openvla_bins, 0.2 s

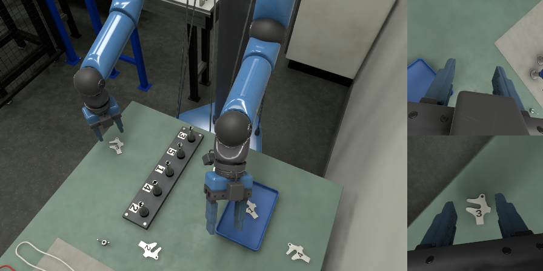R -296 -12 1012, 0 57 82, 87 -41 28, 57. L 47 202 719, -7 98 21, -94 1 -34, 57. Base. Camera 869, 0 -58 -82

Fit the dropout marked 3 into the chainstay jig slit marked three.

129 132 135 129 127 127 155 126 129 124 125 128 129 153 128 128 128
